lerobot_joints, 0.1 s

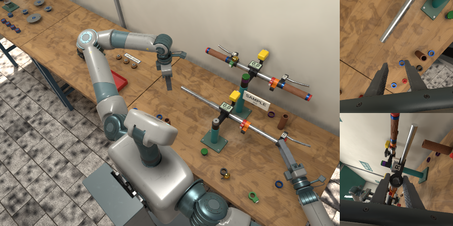R joints 67 72 -101 111 42 38 -74, 574 -231 169, 48 87 12, 18 3 -98, 33. L joints 132 66 -115 129 -69 91 22, 429 344 258, 1 0 -100, -61 -79 0, 44. Torso joints 713. Base. Camera -110 -372 1279, 34 47 -82, 73 -68 -9
{"right_j1.pos": 66.8, "right_j2.pos": 72.1, "right_j3.pos": -101.0, "right_j4.pos": 110.6, "right_j5.pos": 42.0, "right_j6.pos": 38.2, "right_j7.pos": -73.7, "right_grip.pos": 26, "left_j1.pos": 131.8, "left_j2.pos": 66.4, "left_j3.pos": -114.8, "left_j4.pos": 129.4, "left_j5.pos": -69.2, "left_j6.pos": 90.6, "left_j7.pos": 21.9, "left_grip.pos": 34, "t1.pos": 713.2, "forward.pos": 0.0, "left.pos": 0.0, "turn_left.pos": 0.0}

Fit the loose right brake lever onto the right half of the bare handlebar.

{"right_j1.pos": 65.8, "right_j2.pos": 71.1, "right_j3.pos": -100.1, "right_j4.pos": 111.9, "right_j5.pos": 43.7, "right_j6.pos": 36.5, "right_j7.pos": -76.1, "right_grip.pos": 0, "left_j1.pos": 131.8, "left_j2.pos": 66.4, "left_j3.pos": -114.8, "left_j4.pos": 129.4, "left_j5.pos": -69.2, "left_j6.pos": 90.6, "left_j7.pos": 21.8, "left_grip.pos": 34, "t1.pos": 713.2, "forward.pos": 0.0, "left.pos": 0.0, "turn_left.pos": 0.0}
